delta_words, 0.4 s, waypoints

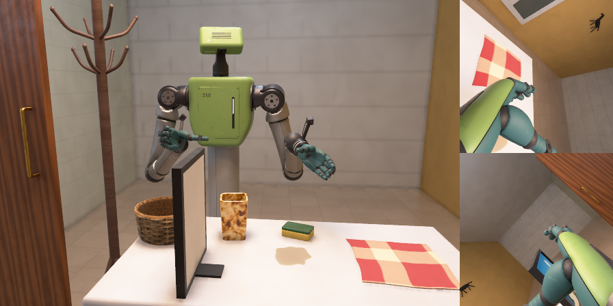R -133 167 1167, 70 -11 -70, -70 -28 -66, 96, tips 15 -36 107, 21 130 107, 4 130 109, -13 131 104, -30 124 85. L 269 239 1110, -33 -6 -94, -85 -43 32, 96, tips 15 12 123, 21 -106 124, 4 -106 125, -13 -107 122, -28 -104 102. Camera 1305, 0 19 98, 100 1 0

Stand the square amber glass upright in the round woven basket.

R right 84 down 53 near 40 tipaway 15 ccw 4 tipleft 18t500500500i500500500m500500500r500500500l500501498 L right 0
